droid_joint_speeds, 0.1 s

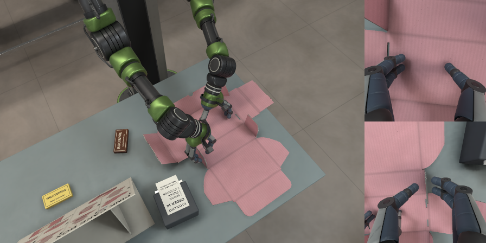R joints -3 22 64 41 -75 80, 646 -126 80, 25 0 -97, 0 -100 0, 25, tips 0 -22 146, 12 20 147, -12 20 147. L joints -19 6 75 36 -56 88, 544 23 22, 35 4 -94, 1 -100 -4, 80, tips 0 49 146, 12 -48 146, -12 -49 147. Torso joints 728. Base. Camera 944 -359 1004, -42 23 -87, 55 83 -4

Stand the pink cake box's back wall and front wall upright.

[-0.01, 0.05, -0.17, 0.03, 0.09, -0.08, 0.80, 0.000, 0.000, 0.000, 0.000, 0.000, 0.000, 0.000, 0.000, 0.000, 0.00, 0.00, 0.00, 0.00, 0.00, 0.00, 0.48, 0.000, 0.000, 0.000, 0.000, 0.000, 0.000, 0.000, 0.013, -0.006, 0.000, 0.000, 0.000, 0.00]
